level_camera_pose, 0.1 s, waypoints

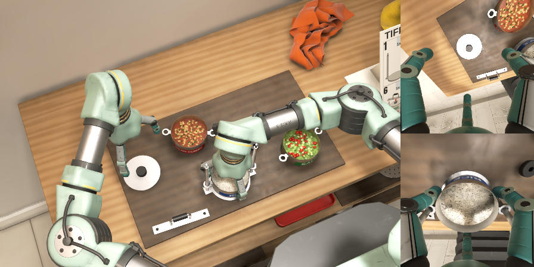R 49 1157 430, -1 100 0, 99 1 -12, 98, tips 0 -58 147, 49 29 147, -48 28 146. L -195 1007 459, 0 100 0, 88 0 47, 129, tips 0 73 147, 63 -36 147, -63 -36 147. Base. Camera 1205, -2 90 43, 100 3 0
R512789358499600500599501488098t500500500i500500500m500500500 L451752365500600500588500547129t500500500i500500500m500500500 B500500500

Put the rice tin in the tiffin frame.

R512788358499600500599501488117t500488500i511505500m488506500
